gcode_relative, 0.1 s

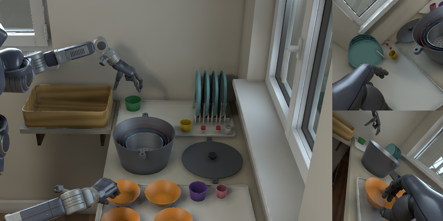R 422 -114 78, 26 36 -90, 52 73 44, 18, tips 15 31 125, 24 63 126, 7 63 126, -10 41 66, -21 39 60. L 503 501 191, -1 0 -100, -98 17 0, 96, tips 15 10 124, 24 -104 125, 6 -104 125, -10 -40 66, -22 -39 59. Base. Camera 503 -1396 1206, 8 85 -51, 100 -9 1

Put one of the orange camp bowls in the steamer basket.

T1 G91 G1 X1.5 Y2.9 Z-6.4
